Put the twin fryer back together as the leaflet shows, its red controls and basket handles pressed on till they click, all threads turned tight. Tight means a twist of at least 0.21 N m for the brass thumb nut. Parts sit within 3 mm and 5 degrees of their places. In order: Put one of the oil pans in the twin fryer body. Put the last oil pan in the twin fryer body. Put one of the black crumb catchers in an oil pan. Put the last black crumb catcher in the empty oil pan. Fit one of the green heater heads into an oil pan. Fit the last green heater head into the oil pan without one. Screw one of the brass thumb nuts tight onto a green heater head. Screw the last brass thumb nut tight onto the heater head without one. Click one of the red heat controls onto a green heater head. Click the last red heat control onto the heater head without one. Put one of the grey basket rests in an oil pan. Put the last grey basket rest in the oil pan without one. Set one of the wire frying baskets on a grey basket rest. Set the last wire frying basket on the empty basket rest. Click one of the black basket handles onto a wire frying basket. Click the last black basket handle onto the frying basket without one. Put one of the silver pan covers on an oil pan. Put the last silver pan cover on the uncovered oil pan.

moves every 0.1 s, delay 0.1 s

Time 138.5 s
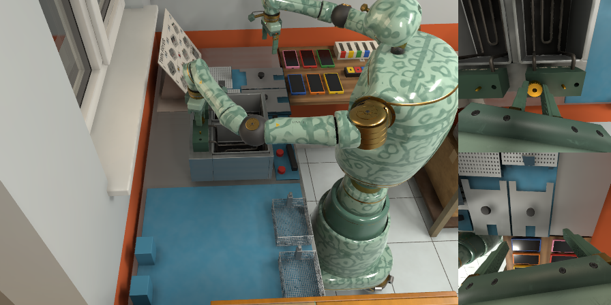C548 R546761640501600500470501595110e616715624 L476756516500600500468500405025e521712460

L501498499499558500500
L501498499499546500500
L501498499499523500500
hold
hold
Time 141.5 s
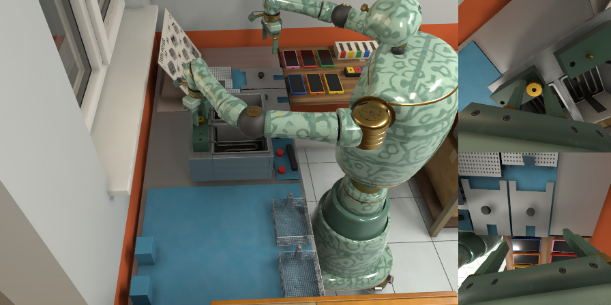C548 R546761640501600500470501595110e616715624 L476756516500600500561500579036e520702458

L501499500501446500500e499489500
L501499499501445500500
L501499499500445501500
L501499500500449500500
L501499501500467500500
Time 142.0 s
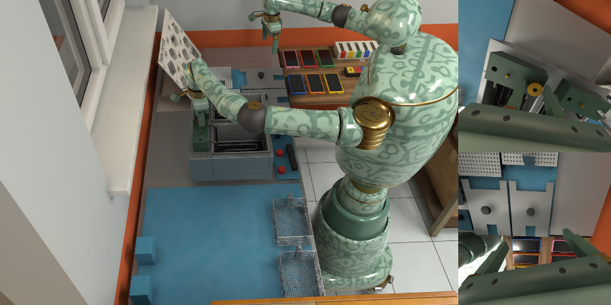C548 R546761640501600500470501595110e616716624 L476756516499600499468500595036e520697458

hold
hold
L500500499500500500464
hold
hold
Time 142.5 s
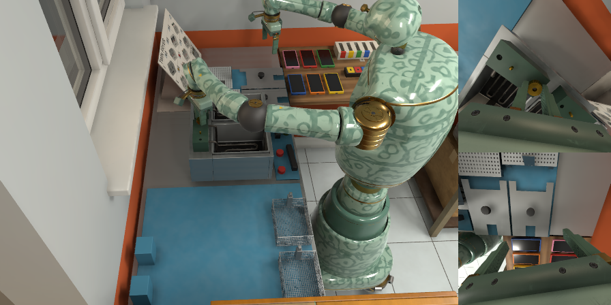C548 R546761640501600500470501595110e616716624 L476756516500600499450500587025e520696458

hold
L500500499500504500500
L500501499500522500500
L500501499500542500500
L500501500500553500500
L500500500500555500500
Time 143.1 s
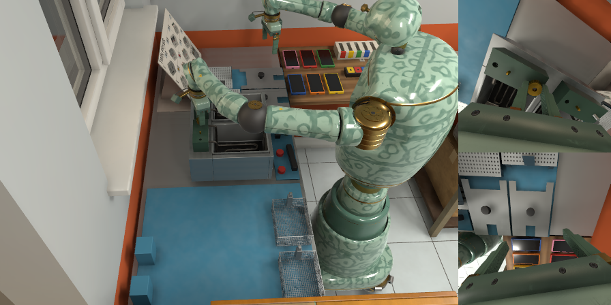C548 R546761640501600500470501595110e616716624 L476756516499600500477500597025e520698458

L500500500500555500500
L500500500500555499500
L500500500499555499500
L500500500499555500500e501505501
L501500500500555500500
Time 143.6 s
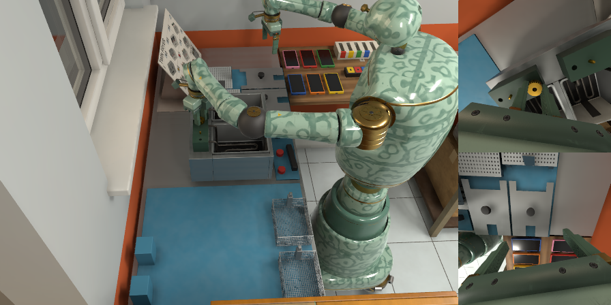C548 R546761640501600500470501595110e616716624 L476756516500600500568500573025e520702458

L501500500500555500500
L501500500500555500500
L501500500500555500500
L501500500499555500500
L501500500499555500500
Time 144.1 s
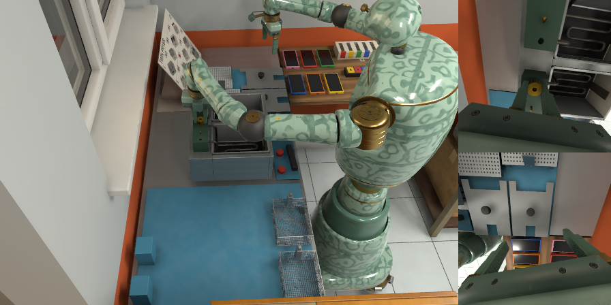C548 R546761640501600500470501595110e616716624 L476756516499600500599501484025e520706458

L501500500499555499500
L501500500499555499500
L501500500500555500500
L501500500500555500500
L502500500499555499500
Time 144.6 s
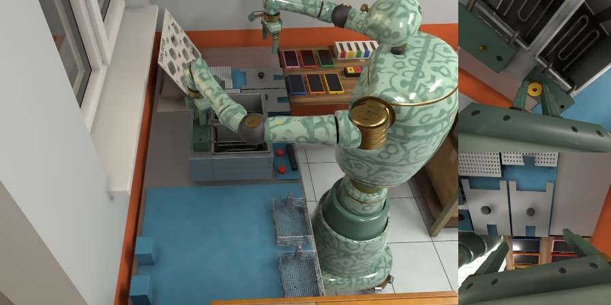C548 R546761640501600500470501595110e616716624 L476756516499600500541500409025e520710459

L502500500499555499500
L502500499499555500500
L502500499499555500500
L502500499499555500500
L502500499499551500500e501503501
